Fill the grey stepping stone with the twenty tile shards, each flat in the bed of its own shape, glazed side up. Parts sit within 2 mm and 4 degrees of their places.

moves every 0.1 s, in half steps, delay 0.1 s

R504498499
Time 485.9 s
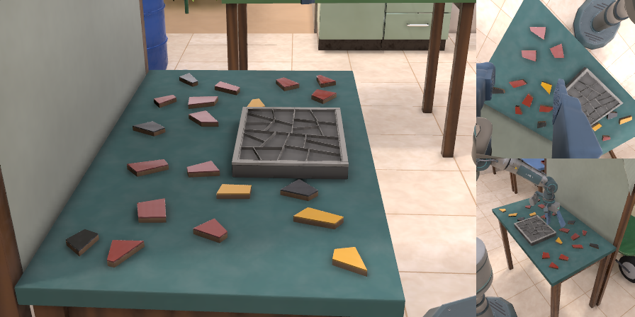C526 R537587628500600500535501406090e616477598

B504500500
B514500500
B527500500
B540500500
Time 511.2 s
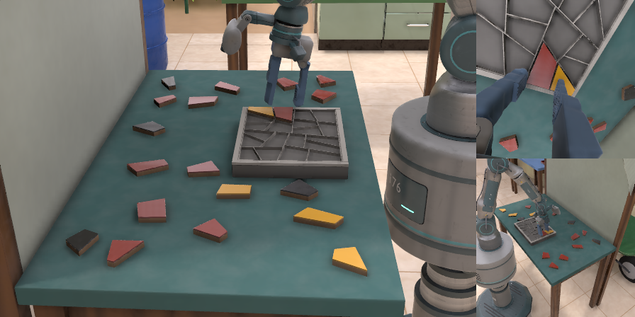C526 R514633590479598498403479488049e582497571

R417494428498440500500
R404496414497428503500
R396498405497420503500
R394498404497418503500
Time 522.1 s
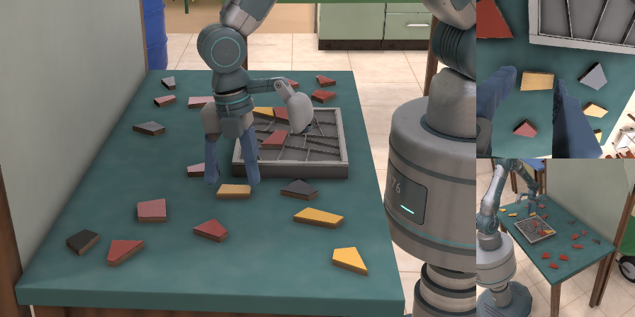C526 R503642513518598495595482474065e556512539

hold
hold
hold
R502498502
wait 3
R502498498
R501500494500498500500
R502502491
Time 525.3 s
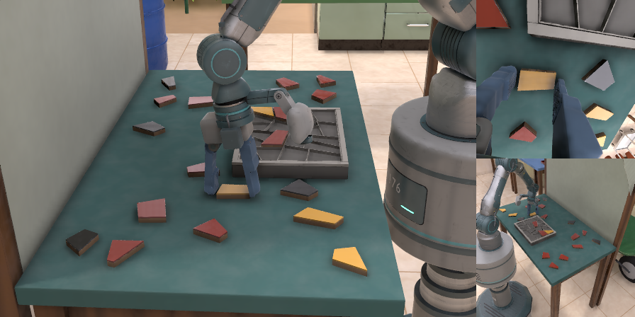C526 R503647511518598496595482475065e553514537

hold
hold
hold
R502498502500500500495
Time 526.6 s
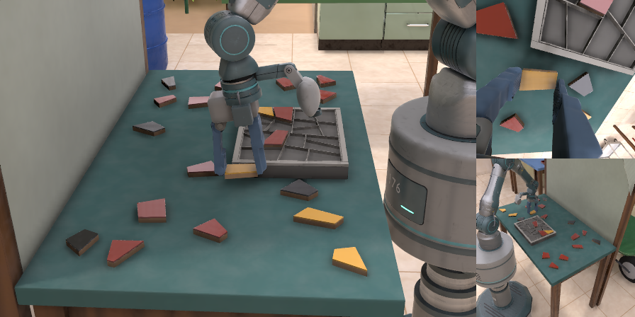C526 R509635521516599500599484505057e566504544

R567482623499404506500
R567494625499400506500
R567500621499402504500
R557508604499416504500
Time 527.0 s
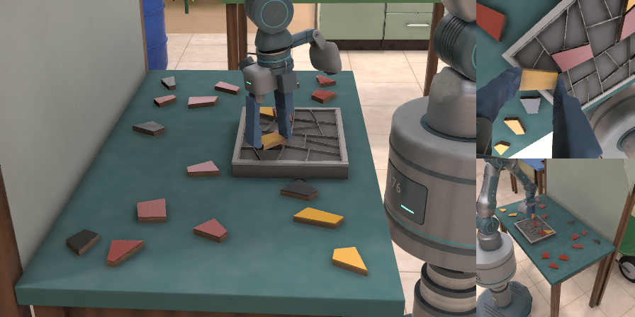C526 R523632547508599506573490568057e581497555

R544512581498434502500
R527512550500460502500
R515510523502482502500
R506506507
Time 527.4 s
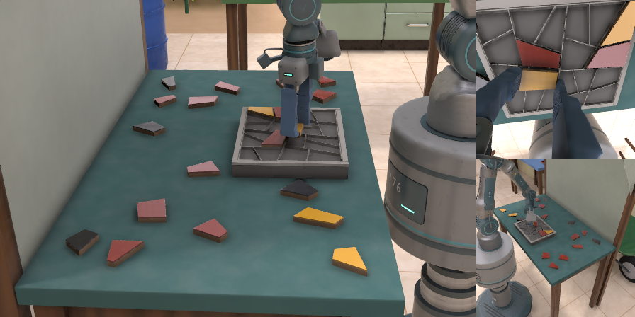C526 R530635561503600507540492591057e585495559

hold
R502498500500500500500
hold
R502498500
R502502498
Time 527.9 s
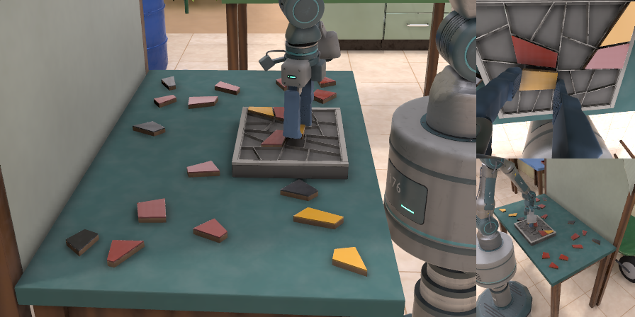C526 R531636562503600508539492592057e585495559

R502506498500498500500
R502510500
R502510500
R502508500
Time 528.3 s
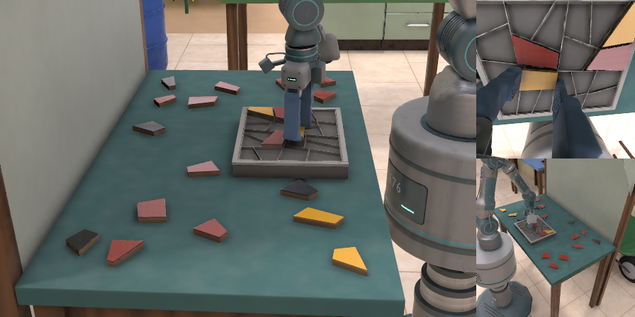C526 R531638561503600508538491592057e583496559

R502504500
hold
hold
hold
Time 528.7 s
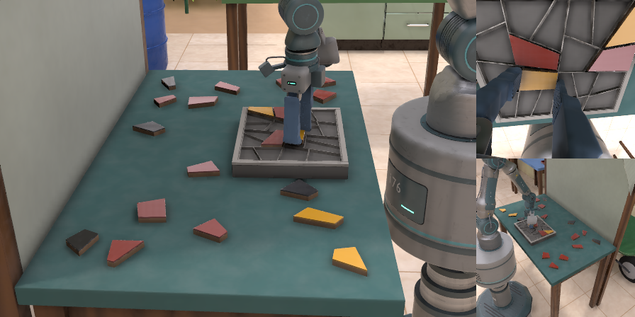C526 R531639561503600508538491592057e582496558

R502498500500500500510
R502498500500500500506
hold
hold
hold
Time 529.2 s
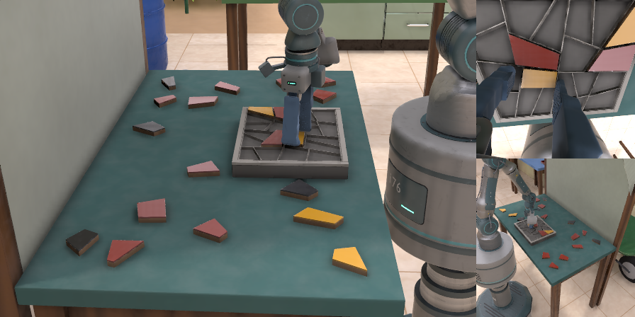C526 R531639561504600508538491592063e582496558

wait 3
R503490495500502500500
R503482485500506500496
R501474457502516500500
R499472427505528497500
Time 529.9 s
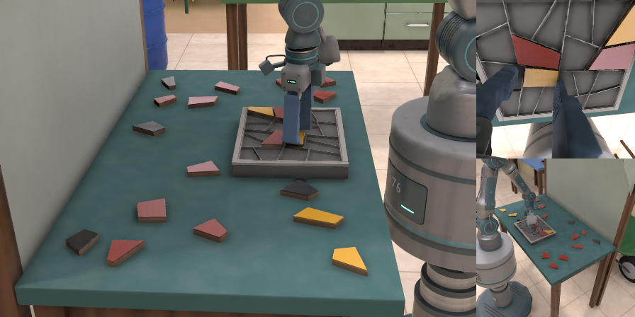C526 R531637559504600508541491591061e584495557

R496480396507538496500
R499494382507544494500
R500510375505546495500
R499522380505544495500
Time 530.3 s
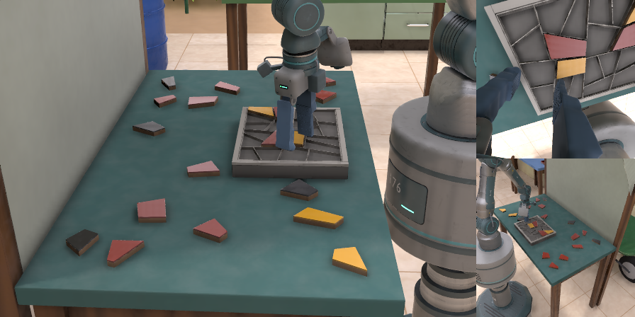C526 R530634538509599512564485575059e580498547

R500532404503536495500
R502536432499526496500
R503530467497514497500
R502520489
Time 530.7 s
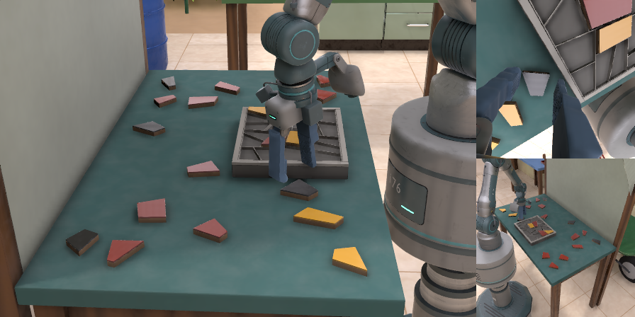C526 R530640520514598512579481558059e572503538

hold
R500502502
hold
hold
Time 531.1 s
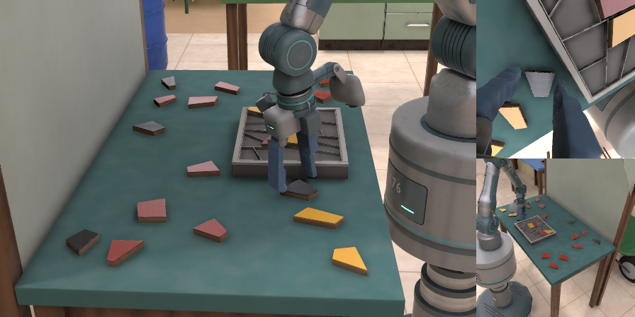C526 R530642519515598511580481558059e571503538

R502500500
R502504500
R502508500
R500510500
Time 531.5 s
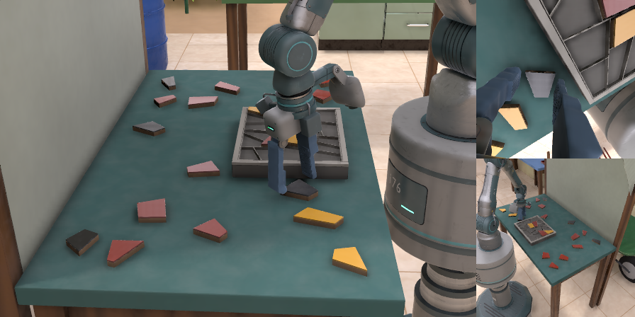C526 R530644519515598511580481558059e570504537

R502510502
R502510502
R502508502
R500506502
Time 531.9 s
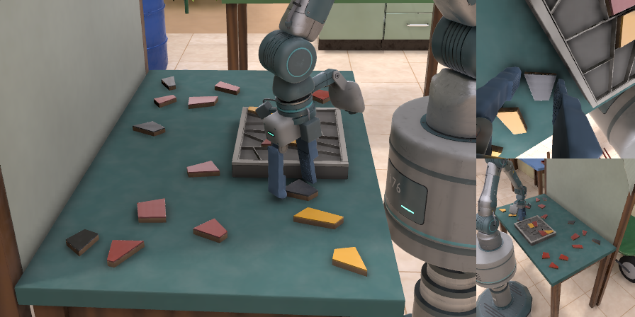C526 R530646519515598511579481558059e568505536

R500506502
R502506502
R502504500
R502498502
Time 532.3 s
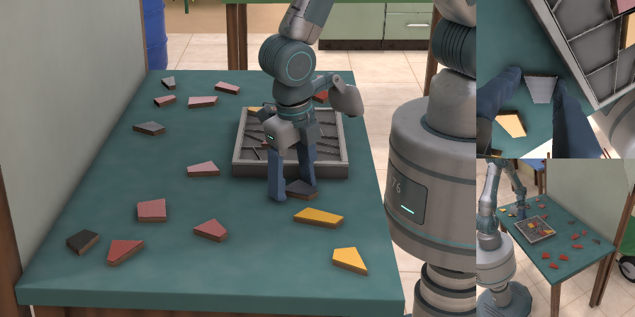C526 R529647519515598511580482558059e567506536

hold
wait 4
R502496500
R502494500500498500500
hold
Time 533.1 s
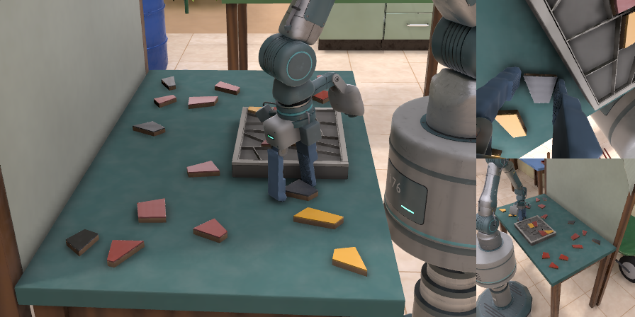C526 R529647519515598511579481558059e568505536

R502496502500500500488
hold
hold
hold
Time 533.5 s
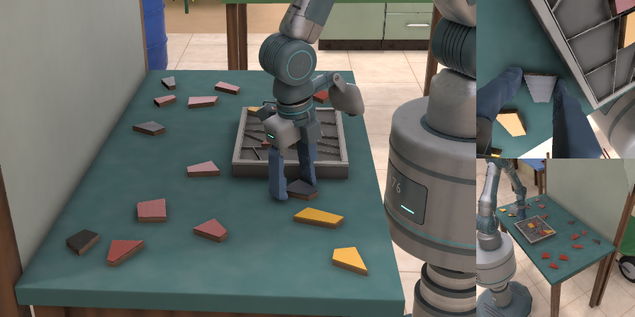C526 R530647519515598511579481558052e568505536

hold
hold
R500498500500500500495
hold
hold
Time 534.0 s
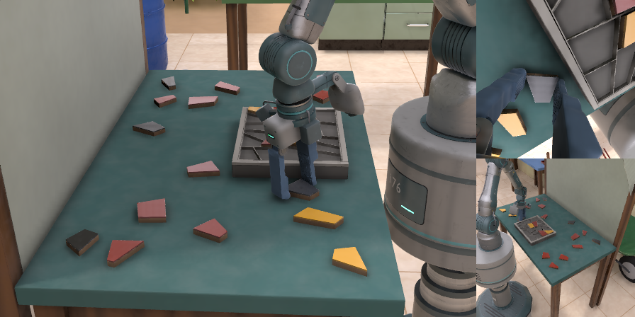C526 R529647519515598511579481558051e568505536

R502496502
hold
hold
R502488502
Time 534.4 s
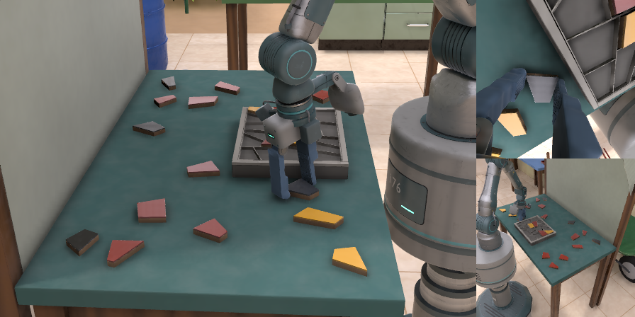C526 R530646519515598511579481558051e568505536

R500476502
R500458502
R499448504500504500500
R493446516500516500500
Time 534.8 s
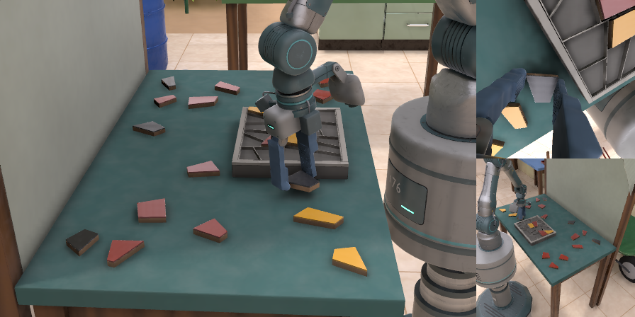C526 R529639519515598511580481557051e573502539

R486452530500532500500
R477466548500550500500
R472480559500562500500
R471494563500568500500
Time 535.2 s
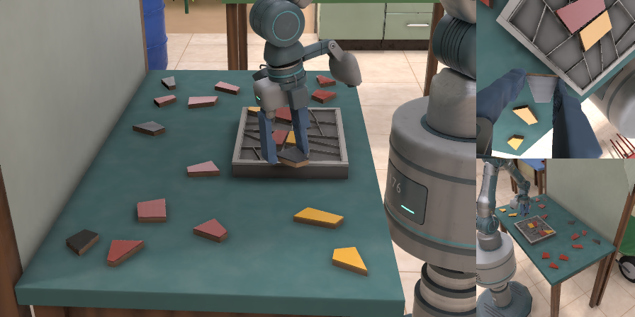C526 R525632528518598505594482528051e575500546

R470502562502566500500
R473508555502560502500
R477512546502550502500
R488512529500530502500
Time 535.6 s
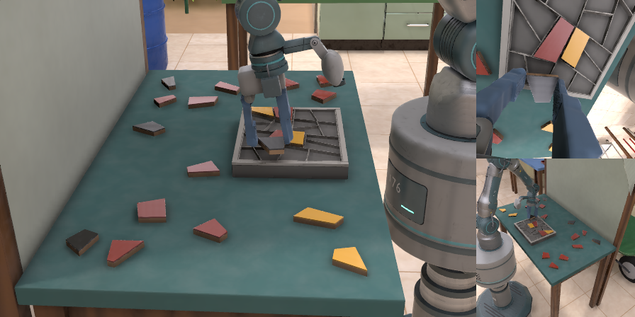C526 R519634539519598497597481485051e571501552

R495510513500514500500
R501506504
hold
hold
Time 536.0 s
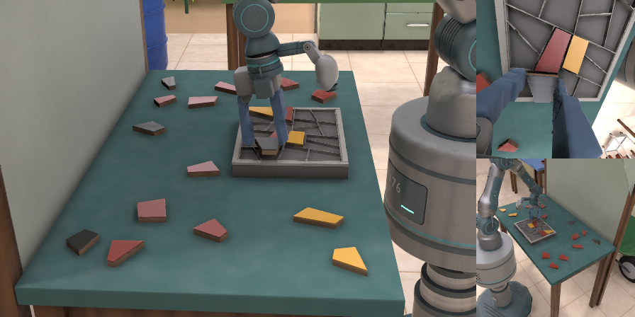C526 R518636541519598496596481479051e569502553

hold
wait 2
R502502500
R502506500
R502510500
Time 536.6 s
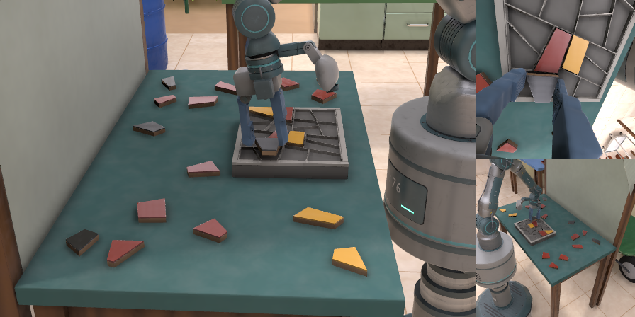C526 R518637541519598496596481479051e568502553

R502508500500498502500
R502506500
R502504500
R502502500
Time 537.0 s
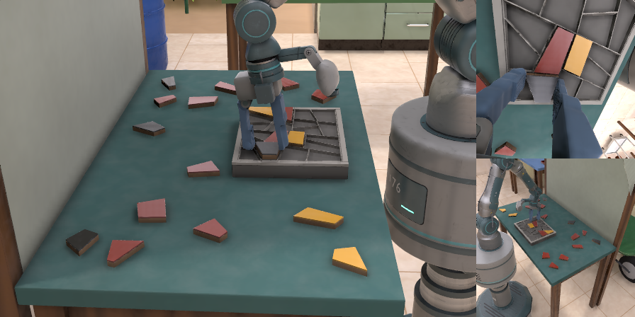C526 R518638541518598496596482480051e567503553

R502500500
hold
hold
R502498500500500500510
R502498500500500500505
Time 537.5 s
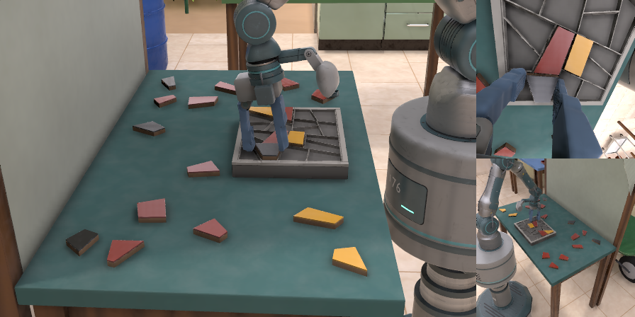C526 R518639541518598496596482480052e567503553

hold
hold
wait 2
R502490500
R500480500
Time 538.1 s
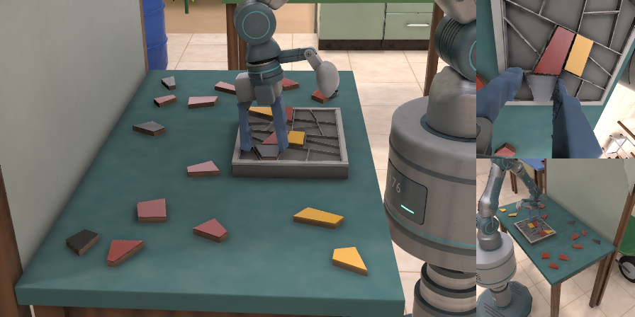C526 R518639541518598496596482480056e567503553

R495472497
R487470488500498500500
R463478471500492500500
R437488452500488500500
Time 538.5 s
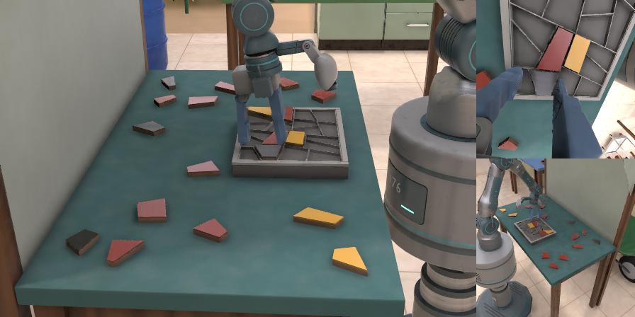C526 R516633540518598496597482481056e568502552

R412496433500482500500
R395498420500480500500
R388500413500478500500
R386504414498478500500
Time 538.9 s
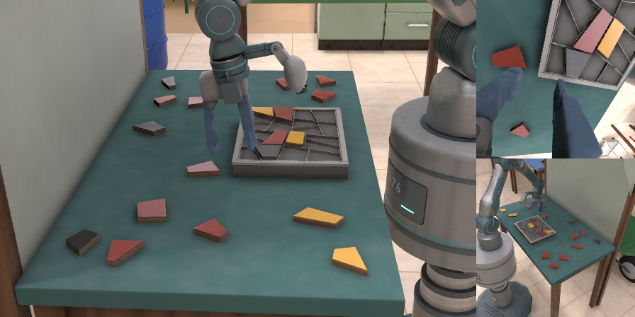C526 R496633525519598499598481494056e554512543

R388514415498478500500
R393524418498480502500
R412532431498482502500
R434534449498486502500
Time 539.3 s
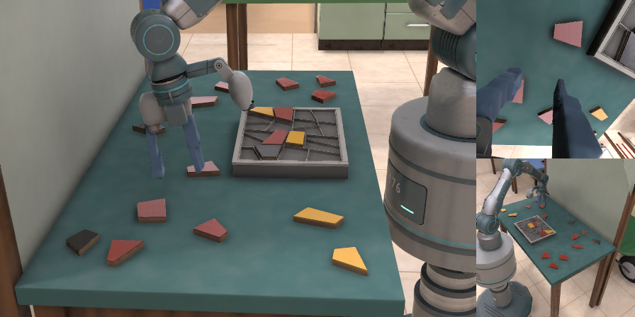C526 R473636508520598502598480509056e538531533

R461528471498492502500
R481518488
R495508497
hold
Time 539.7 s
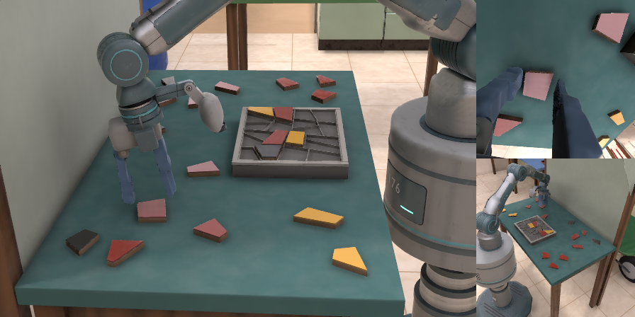C526 R466642502519598503597480514056e534538530

hold
hold
hold
R502500500
R499504496
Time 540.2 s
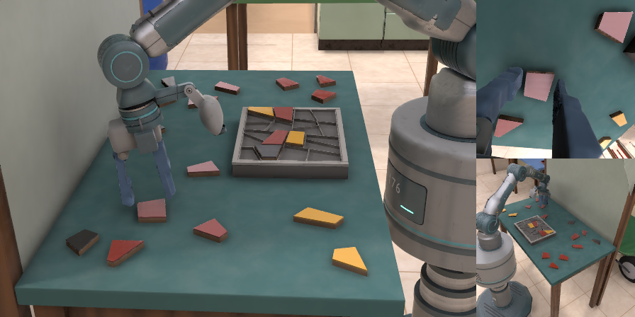C526 R465642502519598503597481514056e534538530

R499508496
R502508498
R502508502
R502506502
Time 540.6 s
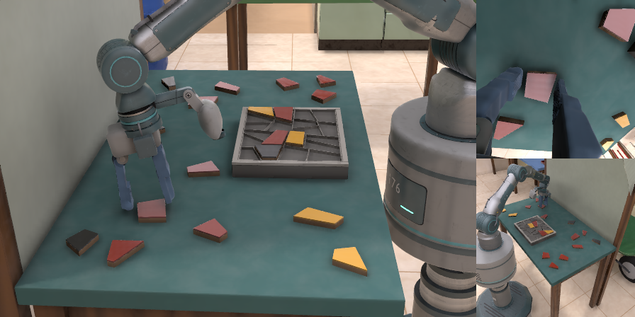C526 R465644501519598503597481514056e533539529

R502506502
R502506502
R502506502
hold
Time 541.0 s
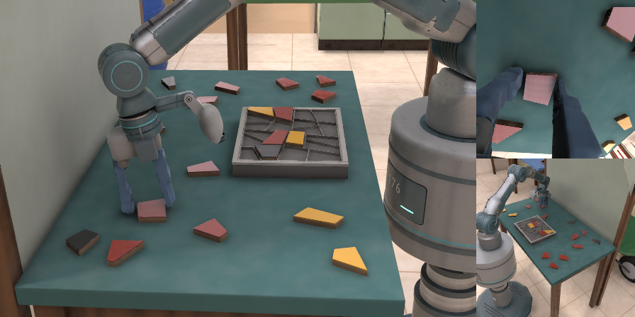C526 R465646501519598503597481514056e533540529

hold
R502498500500500500487
hold
hold
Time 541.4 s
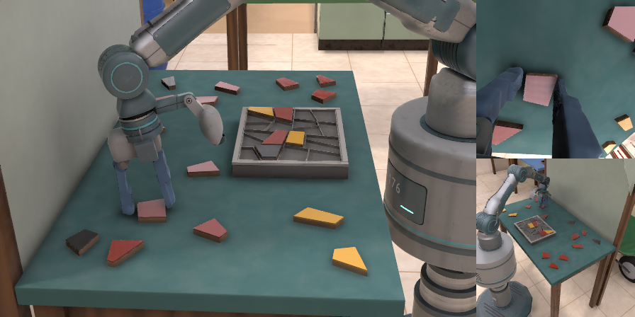C526 R465646501519598503597481514048e533540529

hold
hold
R502496502500500500495
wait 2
R502486502500502500500
R504474501500504500500
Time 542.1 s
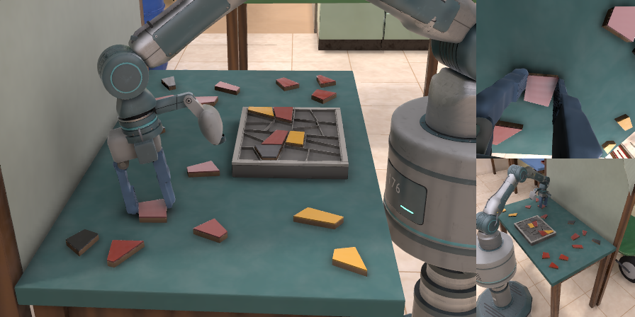C526 R465646501519598503597480514048e533540529

R509458504500512502500
R514448509500524502500
R521444514500538500500
R530452516500550498500
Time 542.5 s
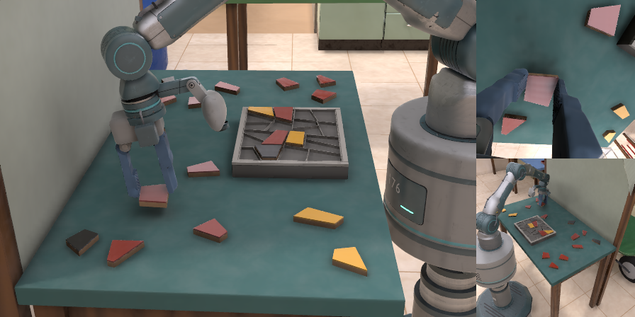C526 R468636503519598500598481497048e537533532

R537468521500564500500
R542480526500576500500
R549490528500588500500
R554494532500598500500
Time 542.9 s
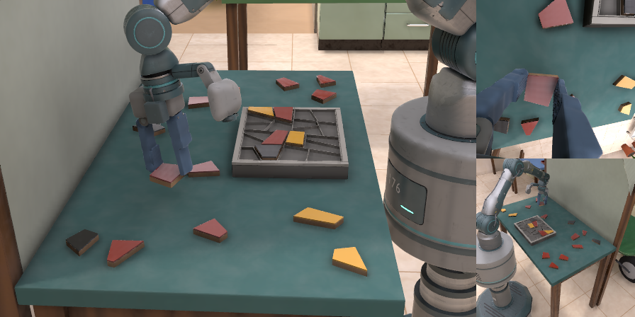C526 R476632508516598490583481447048e545521538

R556496535500602500500
R556496535500604500500
R556496535500606500500
R555496537500606500500
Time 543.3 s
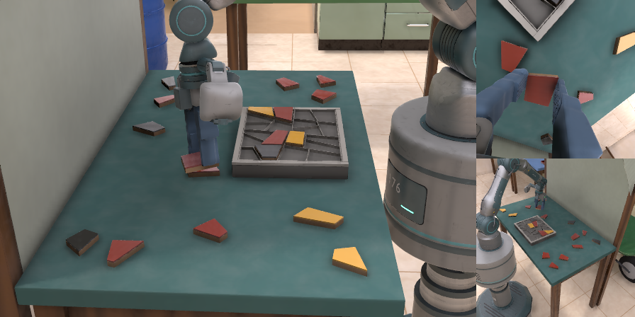C526 R487632515505598482523481405048e557510545

R555496537500604500500
R555498537502604500500
R557498539502604500500
R557496539502604500500
